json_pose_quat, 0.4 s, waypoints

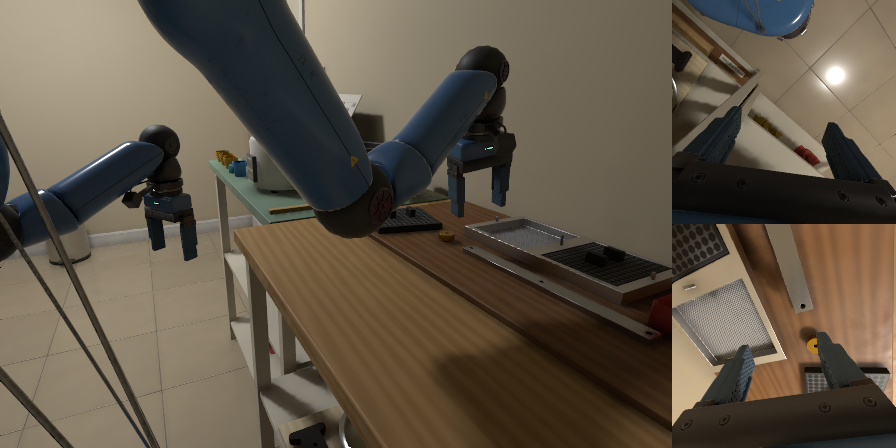R 617 -310 955, 19 -4 -98, -78 61 -17, 73. L 345 240 819, 0 0 -100, -9 100 0, 94. Base. Camera -90 -515 1150, 76 56 -32, 60 -80 1
{"right": {"position": [0.617, -0.310, 0.955], "rotation": [0.076, -0.439, 0.893, -0.057], "gripper": 0.073}, "left": {"position": [0.345, 0.240, 0.819], "rotation": [0.000, -0.046, 0.999, -0.001], "gripper": 0.094}, "base": [0.000, 0.000, 0.000]}

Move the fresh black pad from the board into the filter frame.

{"right": {"position": [0.652, -0.159, 0.953], "rotation": [0.033, -0.420, 0.907, -0.010], "gripper": 0.076}, "left": {"position": [0.346, 0.240, 0.819]}}
